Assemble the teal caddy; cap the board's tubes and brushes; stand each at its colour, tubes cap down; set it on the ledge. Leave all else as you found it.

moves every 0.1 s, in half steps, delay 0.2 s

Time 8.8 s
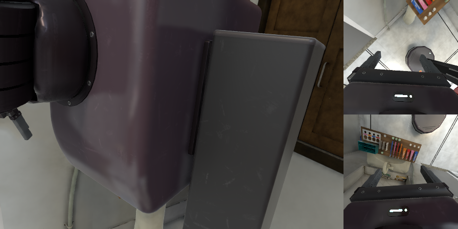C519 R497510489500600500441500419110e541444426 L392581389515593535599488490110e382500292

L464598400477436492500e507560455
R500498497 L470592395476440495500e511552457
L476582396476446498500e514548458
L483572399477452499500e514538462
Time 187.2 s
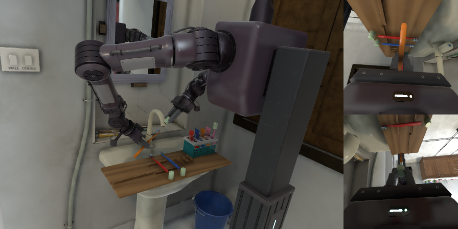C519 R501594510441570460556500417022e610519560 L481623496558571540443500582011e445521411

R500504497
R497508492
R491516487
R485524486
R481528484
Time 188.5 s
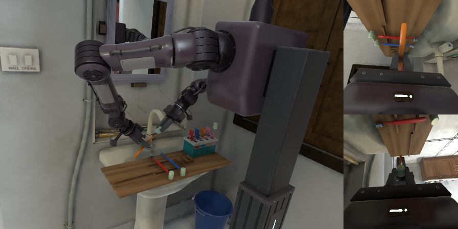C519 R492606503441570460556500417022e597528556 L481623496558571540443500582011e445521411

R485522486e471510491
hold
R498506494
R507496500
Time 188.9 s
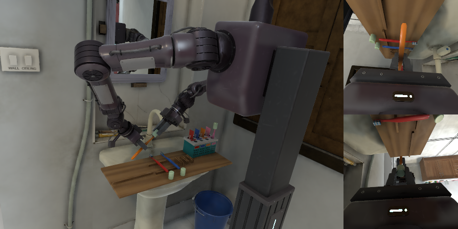C519 R489609502441570459557500418022e594529556 L479626494556573539442501582011e445521411

R514488505
R512488503
R510490503
hold
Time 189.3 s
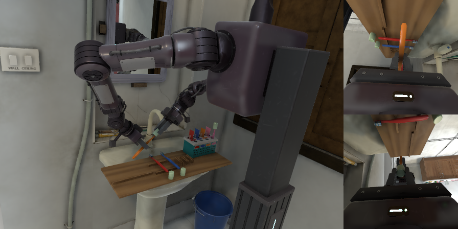C519 R491607503441571460556500417022e597527557 L481624496558571540443500582011e445521411

hold
hold
hold
L502498499500500500517
hold
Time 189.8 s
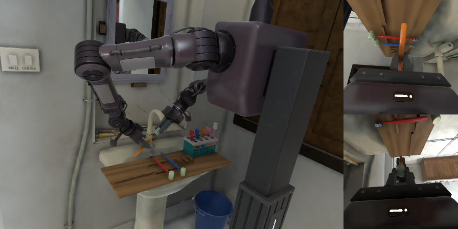C519 R492607503442571460556500417022e597527557 L481623496558571540443500582011e445521411

hold
L502500499
hold
R503498500
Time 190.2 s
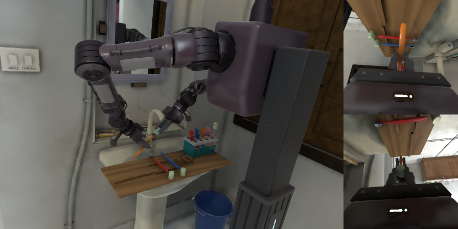C519 R492607503441571460556500417022e597527557 L481623496558571540443500582028e445521411

hold
L499492496
L492484493
R506496501 L487480489
R510494503502500499500 L486480488
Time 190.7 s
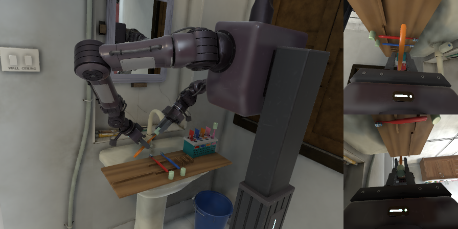C519 R492607503441570460556500417022e597527557 L480622495558571540443500582028e445520410

R525486514506500491500 L494486492497496500500
R545476527509500486500 L507492502492492499495
R566466543515500479500 L524500509476478501500
R586460553517500473500e531430515 L539506519461462504500
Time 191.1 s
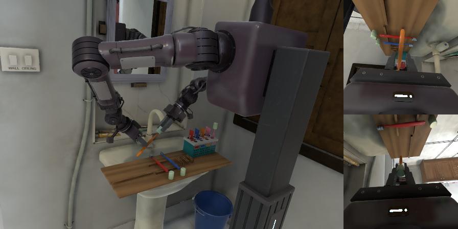C519 R497604507446575463556500417022e600523558 L478619494557571540441502581028e445519408

R595460559517500470500e530428510 L553512525448446506500
R599464561519498469500e529436506 L561520529442436508500
R599466564519498469500 L565526531444430511500
R599466564519500469500 L564528533449424515500
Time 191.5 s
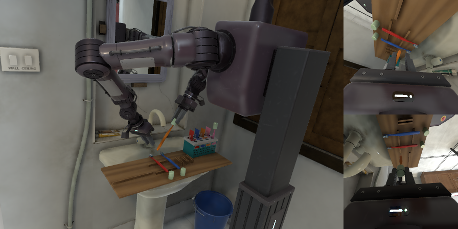C519 R516595520463589475556500417022e608508561 L488622499541586529415525547023e445521418

R601466563520500470500e528448497 L563530531454422519500e531538623
R602470561520500470500 L560534528458422521500e549540630
R603472563519500469500 L555538527465424523500e564544624
R601476563517500473500e526458488 L552542524472430523500
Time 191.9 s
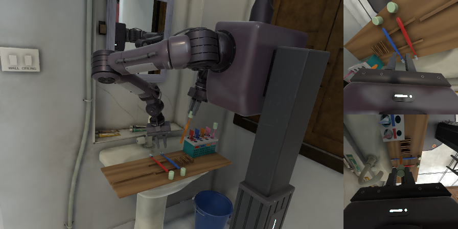C519 R537588534483598489556501417022e617497560 L502630507517598513403519484023e451530443

R593486558512500479500e538464487 L541538519481448519500
R582496551508500487500e548488487 L528532511489468513500
R559502533e539502489 L515520504496484505500
R535506517502500496500
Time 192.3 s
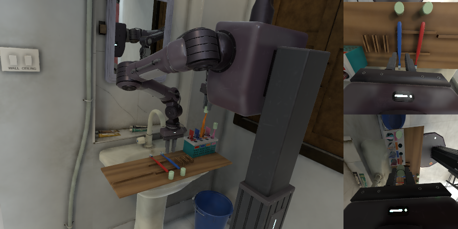C519 R557585548499600499556500417022e627491558 L511638512501600500416501446023e465538461

R515502507 L499500498500498500500
hold
hold
hold
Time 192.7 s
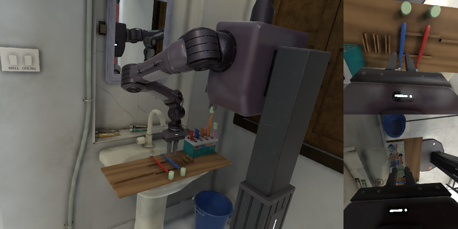C519 R562586551500600500556500417022e630492557 L511639512500600500418500443023e466539462

hold
hold
hold
R495498494 L496500495
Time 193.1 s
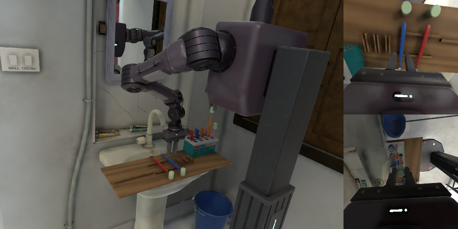C519 R562586551500600500556500417022e630492557 L512639512500600500417500444023e466539462

hold
hold
L500498497
hold
hold
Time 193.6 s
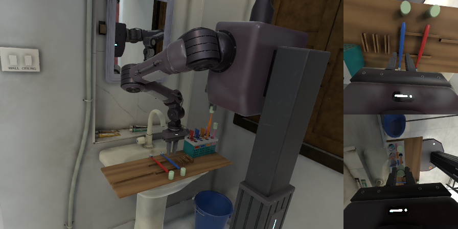C519 R561586551500600500556500417022e630492557 L511639512500600500417500444023e466539462

R500502497 L499504496
R500506497 L499514496
R500516497503498500500 L501530494
R500526497 L501542494
R500540497502500499500 L499544496
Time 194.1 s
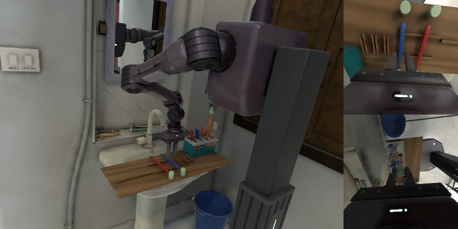C519 R562588551500600500557500418022e630493557 L511643511500600500418500443023e467541462

R500554497 L500538497
R500562497 L500524500503500500500
R500564497 L500512497
R499556498e480520507
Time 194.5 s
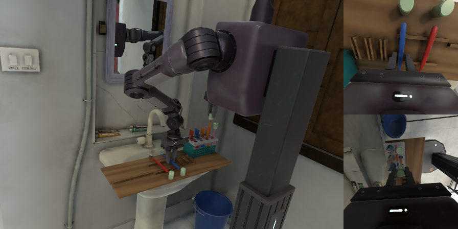C519 R562600551501600501557500418022e626498558 L511651511500600500417500444023e469545462

R499544498 L499498498500500500500
R499528498 L499498498
R499514496
hold
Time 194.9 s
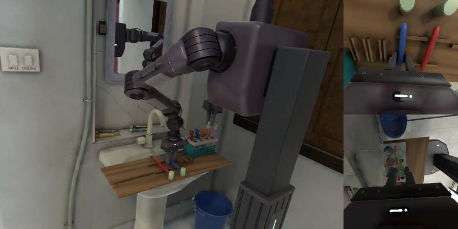C519 R562610551501600501557500418022e623502560 L511652511500600500417500444023e469545461

R500498497
R500498497500500500512 L500498497500500500477
hold
hold
hold
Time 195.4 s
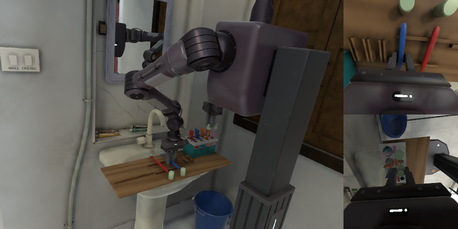C519 R562611551501600501557500418022e623502560 L511652511500600500417500444023e469545461

hold
hold
hold
hold
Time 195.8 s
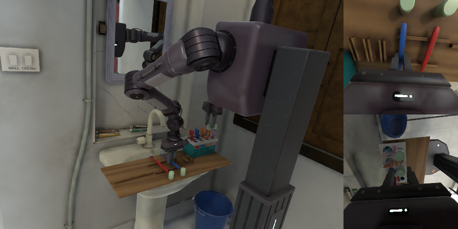C519 R562611551501600501557500418034e623502560 L511652511500600500417500444011e469545462

hold
hold
hold
hold
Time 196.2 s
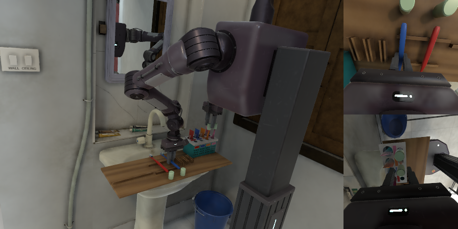C519 R562611551501600501557500418034e623502560 L511652511500600500417500444011e469545462

R499488496 L499488498
R496478491 L498474497
R484474472 L491458494502506499500
R471480447 L482446489505514494500e461464481
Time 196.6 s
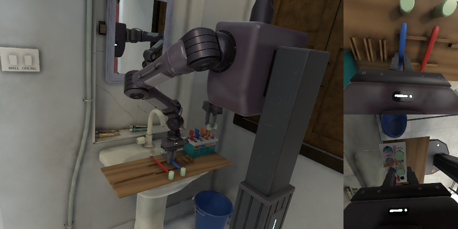C519 R561609550501600501557500418034e623501559 L511649511500600500417500444011e468544461

R455500422 L467444482512536486500
R443522405500500500500 L455450476522560479500
R437538397e392532502 L447458472531578475500
R440544398e388540493 L445460473541586475500
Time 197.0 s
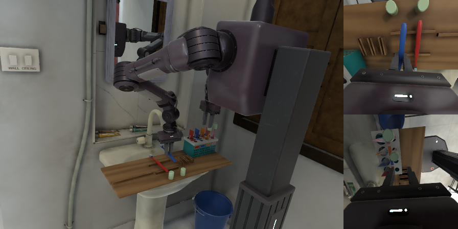C519 R553609535501600501557500418034e610503561 L505638508510599508406512469011e456535450

R444548400e390550482 L445464473549586479500
R445550401500500503500e393554469 L444464471554584483500
R446554403 L444466471559582486500
R447558408 L445466473564576490500
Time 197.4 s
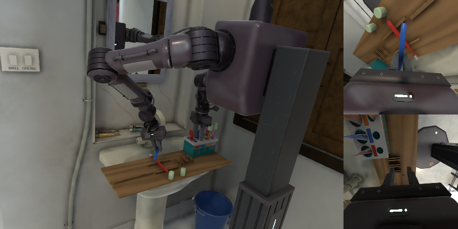C519 R540620512501600501557500418034e585514557 L492630502537589527411526538011e446524425

R450564415 L452472476558562495500
R457564425 L464480482545544497500
R471550447 L483488490526524498500
R485534469 L498494497510510500500
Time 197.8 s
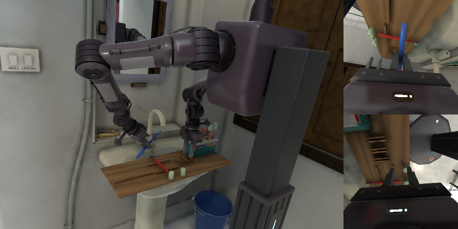C519 R528634493500600501557500418034e568528544 L481624496557572539440503580011e445520413

R496516488
hold
hold
hold
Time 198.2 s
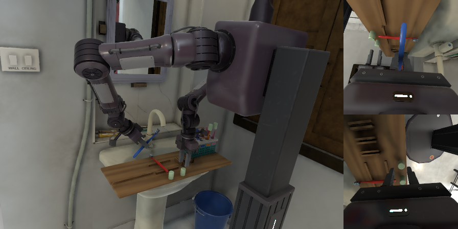C519 R526638489500600501557501418034e565532540 L481623496559570540444500583011e445520412

hold
hold
hold
R504500502 L506498501
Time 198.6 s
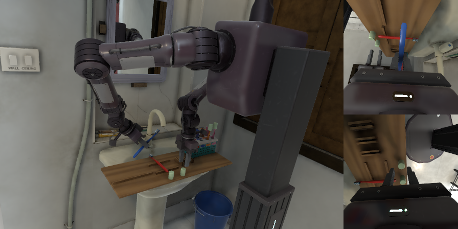C519 R526638489500600501557501418034e565532540 L481623496559570540444500583011e445520412

R505500504 L507498502
hold
hold
hold
R503510498e496500498
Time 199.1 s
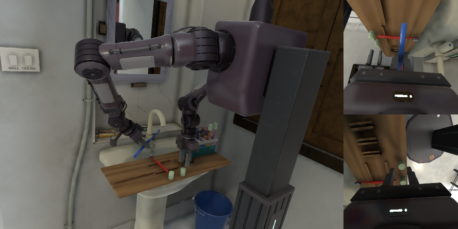C519 R526638490500600501557501418034e565532541 L481623496559570540444500583011e445520413

R503522498e495508494
R504536499e498518491
R503544500498500501500e501524487 Le499496508
R504536499e500518490
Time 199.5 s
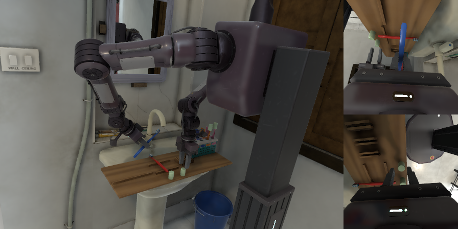C519 R527643489500600501557501418034e564534539 L481623496559570540444500583011e445520412

R502520499
R503508498
hold
hold
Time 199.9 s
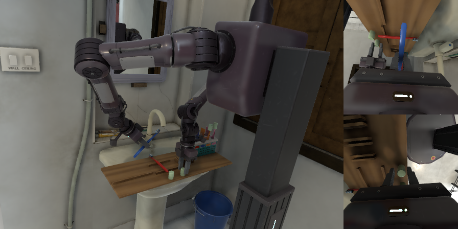C519 R527649489500600500557500418034e565536538 L481623496559570540444500583011e445520413

R503498500500500500466
hold
hold
hold
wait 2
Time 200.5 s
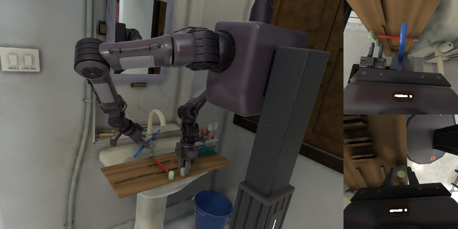C519 R527649489500600500557500418023e565536538 L481623496559570540444500583011e445520413

hold
hold
hold
hold
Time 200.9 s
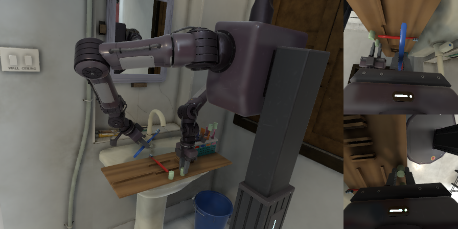C519 R527649489500600500557500418022e565536538 L481623496559570540444500583011e445520413

R502490499
R500476500
R500452503
R499430506498500504500
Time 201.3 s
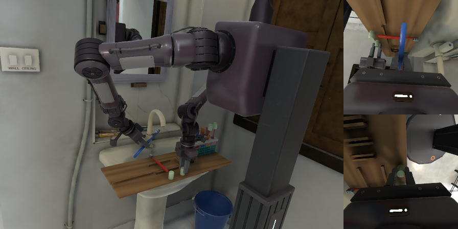C519 R527646489500600500557500418022e565535539 L481623496559570540444500583011e445520413

R489412515492500513500
R479402525484500522500e559438561
R469398535476500535500e597440568
R458398544472500543500e625448565
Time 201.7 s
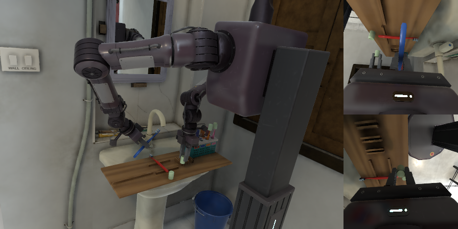C519 R524628493491599494557500418022e572525548 L481623496559570540444500583011e445520413

R452398550468500548500e633462546
R448402551468500548500e629478530
R442410550470500544500e602490514
R442424545474500539500e568496505
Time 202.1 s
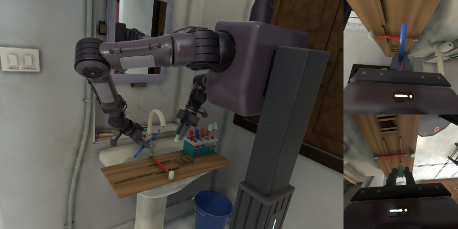C519 R513606503459587472556500417022e600516560 L481623496559571540444500583011e445520413

R452448533483500527500
R469472518492500516500
R486488505496502508500
R498496501
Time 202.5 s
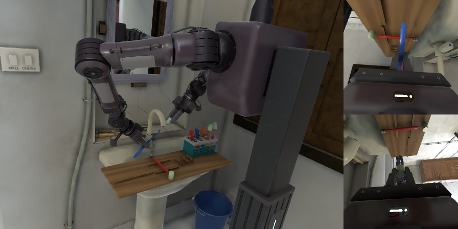C519 R502594510443572461557500418022e609515560 L481623496559570540444500583011e445520413

hold
hold
hold
R499504498
